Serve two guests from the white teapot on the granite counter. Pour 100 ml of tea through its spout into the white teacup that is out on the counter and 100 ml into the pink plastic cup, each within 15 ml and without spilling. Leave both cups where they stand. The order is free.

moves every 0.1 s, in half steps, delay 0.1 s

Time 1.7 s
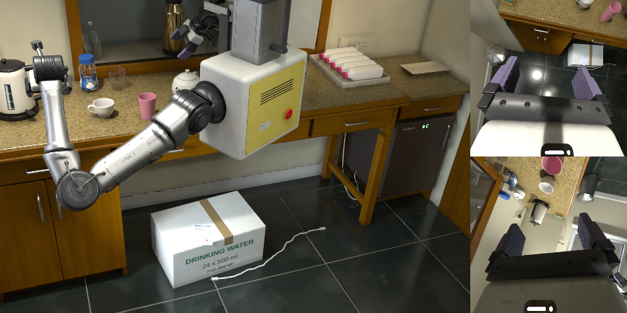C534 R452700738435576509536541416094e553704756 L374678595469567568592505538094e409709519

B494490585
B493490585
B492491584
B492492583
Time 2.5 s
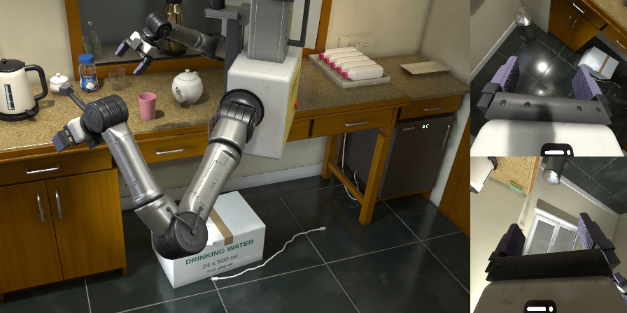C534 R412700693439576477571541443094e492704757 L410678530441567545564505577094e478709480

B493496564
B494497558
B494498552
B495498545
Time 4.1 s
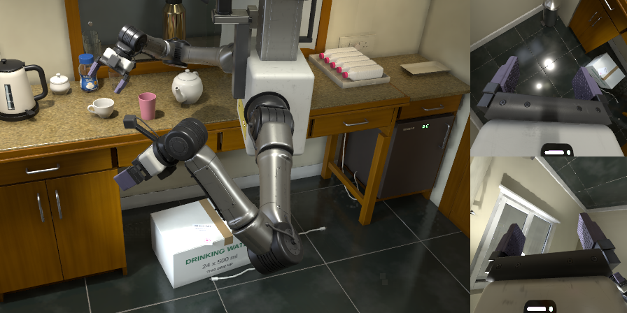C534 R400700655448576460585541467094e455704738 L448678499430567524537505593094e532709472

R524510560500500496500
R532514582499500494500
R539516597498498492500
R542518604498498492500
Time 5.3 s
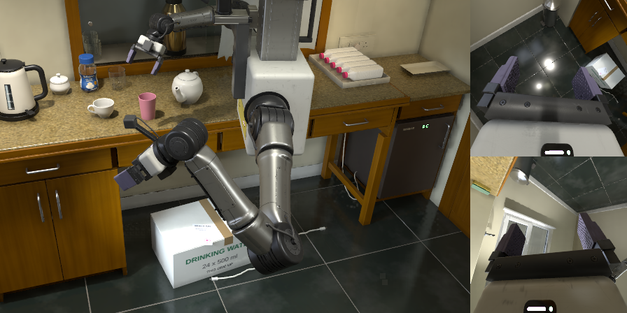C534 R424710713461581456591527467094e513674771 L448678499430567525537505593094e532709472

R543516606498498492500
R543518606498498492500
R543518606498498492500
R545518605498498492500
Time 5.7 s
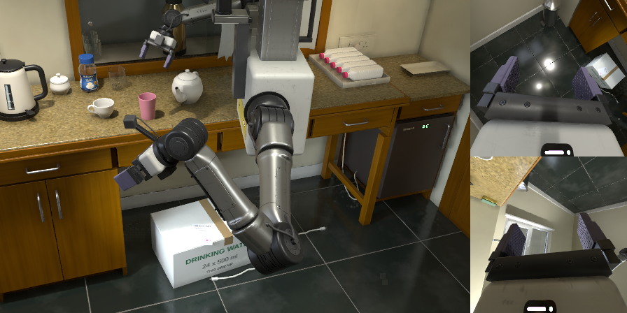C534 R434713735464582454592522467094e528661770 L448678499430567525537505593094e532709472

R543518606498500492500
R543518606500500491500
R543518606500498491500
R542518604498498492500
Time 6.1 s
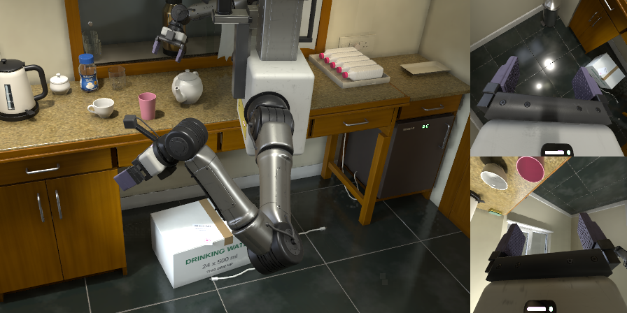C534 R443717758470583453593516468094e535658768 L448678499430567525537505593094e532709472

R542518604498500492500
R542520604499500494500
R542520604501498493500
R541522602500498491500
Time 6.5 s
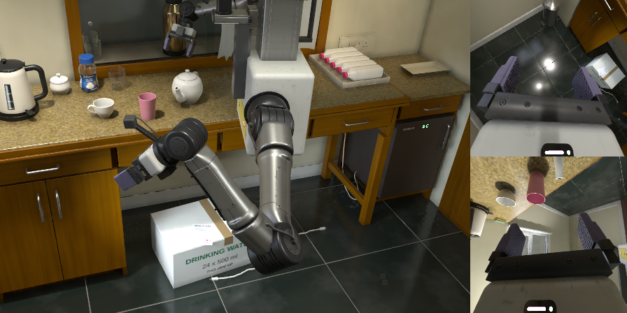C534 R453721780474583452594511468094e536659768 L448678499430567525537505593094e532709472

R540532599498498492500
R537546593498500492500
R533564584500500491500
R529578577500498491500
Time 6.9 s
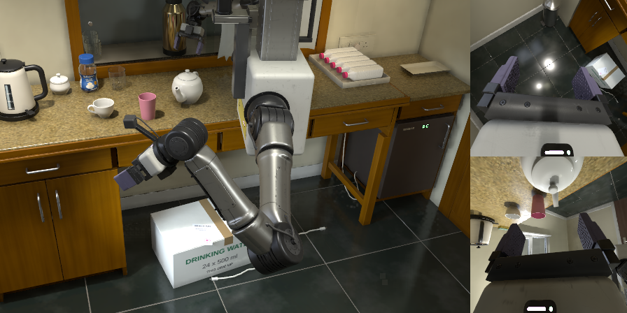C534 R461728801478584450595506469094e530665770 L448678499430567525537505593094e532709472

R525580568499498494500
R524574560499500494500
R519558544
R511540528502500495500
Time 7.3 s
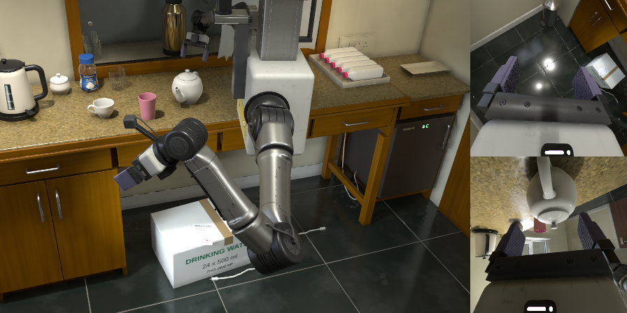C534 R467743815482584449595501469094e517677772 L448678499430567524537505593094e532709472

R504520514
R500508504
hold
hold
R499514498500500500460
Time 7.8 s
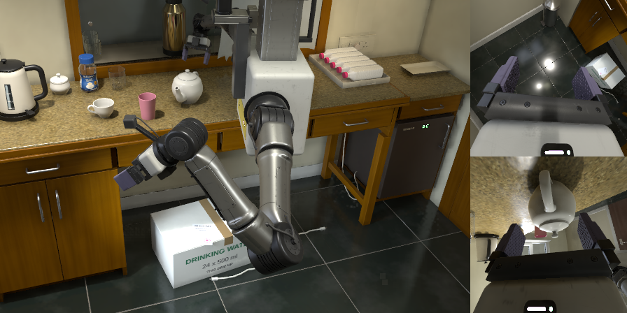C534 R468747817484585450595500469094e512683771 L448678499430567524537505593094e532709472

R501530497502500499460
R500554496504500498460
R501572493505500497500
R500582491508500498460
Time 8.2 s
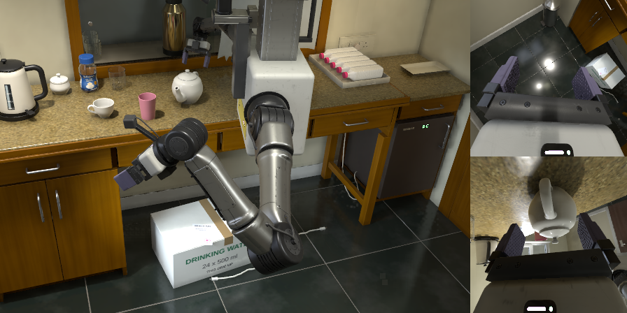C534 R468753817484586451595500469092e510685771 L448678499430567524537505593094e532709472

R499578489508500498460
R499560489505500497460
R497540488504502498468
R497522493
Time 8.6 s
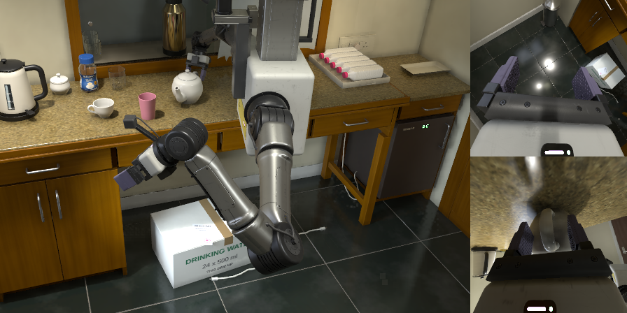C534 R468769814485588455595500469056e507691770 L448678499430567524537505593094e532709472

R497512495
hold
hold
R499500498500500500467
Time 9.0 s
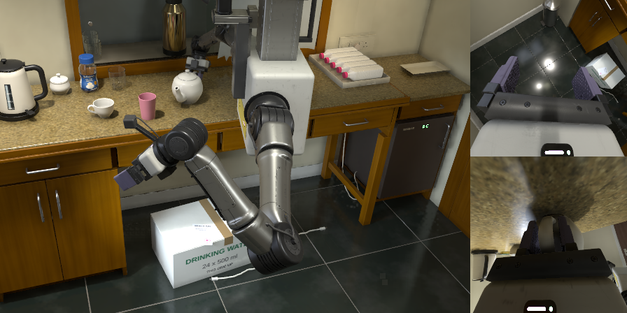C534 R468772813485588456595500468033e507692770 L448678499430567525537505593094e532709472

hold
hold
hold
hold
